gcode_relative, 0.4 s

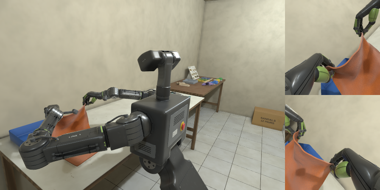R 651 -67 1023, 53 26 -81, 71 37 59, 0, tips 15 49 121, 21 58 126, 4 58 125, -12 53 122, -27 54 110. L 648 161 998, 53 -26 -81, -73 35 -59, 0, tips 12 -51 120, 22 -57 126, 3 -60 124, -12 -52 122, -27 -54 109. Base. Camera -318 694 1438, 53 -81 -27, -83 -56 5

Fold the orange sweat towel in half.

T1 G91 G1 X2.6 Y1.6 Z0.8
T2 G91 G1 X0.5 Y1.0 Z0.9
